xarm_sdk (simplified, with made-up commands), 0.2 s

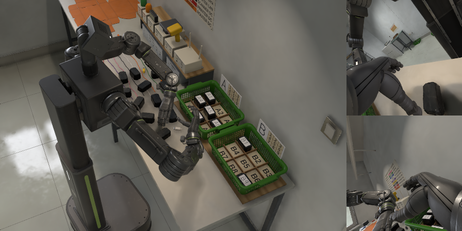R 389 -222 1056, 0 100 0, 87 0 50, 66, tips 13 0 105, 17 78 106, 4 79 105, -10 79 102, -24 80 90. L 350 -102 931, -18 -21 -96, 79 56 -26, 81, tips 13 16 101, 18 -94 102, 3 -94 103, -10 -95 100, -24 -92 83. Base. Camera -399 -1187 2370, 41 55 -73, 81 -59 1
right.set_servo_cartesian([389.5, -221.9, 1056.1, 89.8, -60.1, -179.8])
right.set_gripper_position(699)
right.move_thumb(12.7, -0.2, 104.7)
right.move_index(17.4, 78.1, 105.5)
right.move_middle(3.6, 79.2, 105.2)
right.move_ring(-10.3, 79.4, 102.1)
right.move_little(-23.6, 80.3, 89.7)
left.set_servo_cartesian([350.2, -102.3, 931.3, -164.6, 3.6, 126.2])
left.set_gripper_position(850)
left.move_thumb(12.6, 15.7, 100.9)
left.move_index(17.9, -93.9, 101.8)
left.move_middle(3.2, -94.0, 103.1)
left.move_ring(-10.4, -94.6, 100.0)
left.move_little(-23.7, -91.6, 83.2)
base.move(0.0, 0.0, 0.0)

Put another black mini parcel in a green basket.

right.set_servo_cartesian([389.6, -221.9, 1056.0, 89.8, -60.2, -179.8])
right.set_gripper_position(698)
right.move_thumb(12.9, -0.3, 104.7)
right.move_middle(3.6, 79.0, 105.1)
right.move_ring(-10.3, 79.2, 102.1)
right.move_little(-23.7, 80.2, 89.2)
left.set_servo_cartesian([344.9, -102.2, 914.3, -173.6, 2.7, 109.7])
left.move_thumb(12.7, 15.6, 101.0)
base.move(-0.1, 0.1, 0.0)
